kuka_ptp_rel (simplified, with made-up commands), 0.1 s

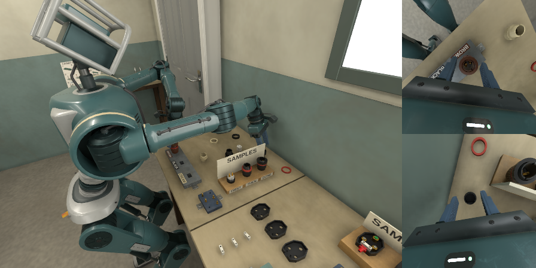R joints 91 4 -114 43 -92 78 -78, 642 -132 63, 18 -30 -94, -87 -50 -1, 52. L joints 99 24 -108 125 -81 85 45, 276 95 82, -15 21 -97, 80 60 0, 54. Torso joints 334. Base. Camera 103 -684 598, 33 79 -53, 90 -43 -8

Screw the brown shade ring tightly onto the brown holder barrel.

L: PTP_REL {A1 0.02, A2 1.04, A3 -0.04, A4 1.22, A5 -1.62, A6 -1.07, A7 0.43}
